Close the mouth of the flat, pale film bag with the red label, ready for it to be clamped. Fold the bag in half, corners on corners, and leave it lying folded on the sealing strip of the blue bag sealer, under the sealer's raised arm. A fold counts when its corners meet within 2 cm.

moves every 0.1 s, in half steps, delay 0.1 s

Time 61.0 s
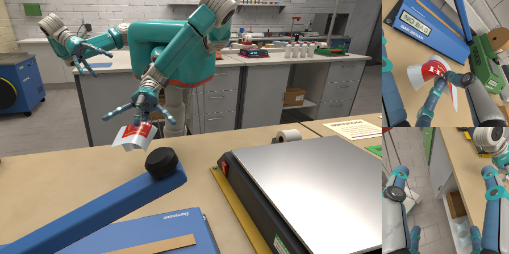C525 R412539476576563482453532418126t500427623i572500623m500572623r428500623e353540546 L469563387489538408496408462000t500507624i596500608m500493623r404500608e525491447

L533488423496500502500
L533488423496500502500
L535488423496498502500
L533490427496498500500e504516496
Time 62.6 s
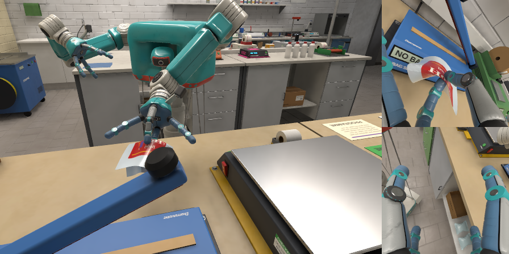C525 R412541476576563482453532418126t500427623i572500623m500572623r428500623e354541546 L480560359490534406496406467000t500507624i596500608m500493623r404500608e532498445

R500520502e500526498 Le506506504
R500524502e500530498 Le506508504
R502526502e500532498 Le508510504
R502530502e500536498 Le508512504
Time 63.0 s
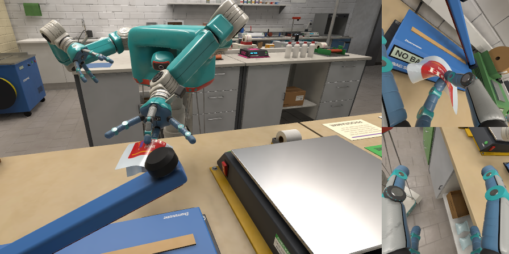C525 R412546476576563482453532418126t500427623i572500623m500572623r428500623e354547546 L480560360490534406496406467000t500507624i596500608m500493623r404500608e533500446

R502532502e500540498 Le508514506
R500536502e498542498 L500494502e508514506
R500536502e498544498 Le510516506
R500538502e498544498 Le510516506
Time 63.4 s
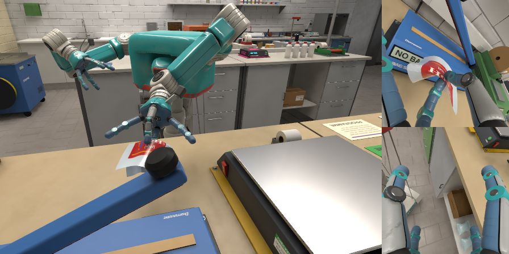C525 R412554476576563482453532418126t500427623i572500623m500572623r428500623e354556545 L480560359490534406496406467000t500507624i596500608m500493623r404500608e534503447

R502540502e498546498 L502496502e508518506
R502542502e498546498 Le510518506
R502542502e498546498 Le510520506
R500542502e498548498 Le508520506
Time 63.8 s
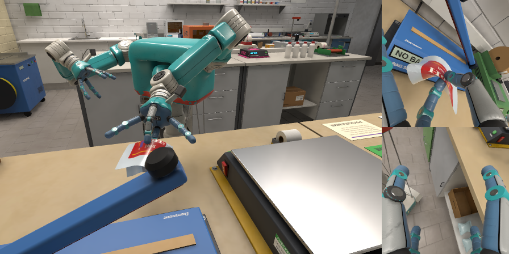C525 R412563476576563482453532418126t500427623i572500623m500572623r428500623e353566545 L480560359490534406496406467000t500507624i596500608m500493623r404500608e536507448

R500544502e498548498 Le508520506
R502542500e498546498 Le508520506
R502538500e498542498 Le508520506
R500532502e496540498 Le506520506
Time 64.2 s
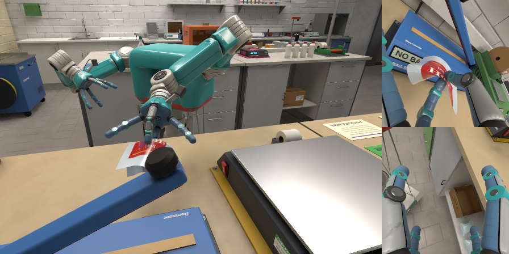C525 R412573476576563482453532418126t500427623i572500623m500572623r428500623e353576545 L480560359490533406496406467000t500507624i596500608m500493623r404500608e538511450

R500532502e496542496 Le506522506
R502536502e496544496 Le508524506
R502534502e496542496 L502498502e508524506
R500530502e496540496 Le506524506
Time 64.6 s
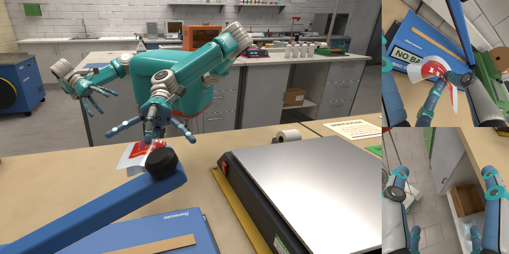C525 R412581476576563482453532418126t500427623i572500623m500572623r428500623e352585544 L480560359490534406496406467000t500507624i596500608m500493623r404500608e540516451

R500528502e496538494 Le506524506
R502526502e496534494 L500496502e504522504
R502522502e496528496 Le504518504
R500516502e498522498 Le502514502
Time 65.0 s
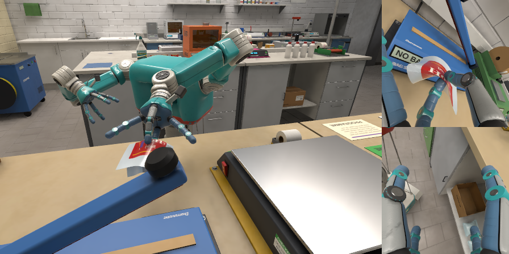C525 R412588476576563482453532418126t500427623i572500623m500572623r428500623e351593543 L480560359490534406496406467000t500507624i596500608m500493623r404500608e541521452

R500514502e498520498 L502498502e502512502
R502510502e498516498 Le502510500
R502506502
hold
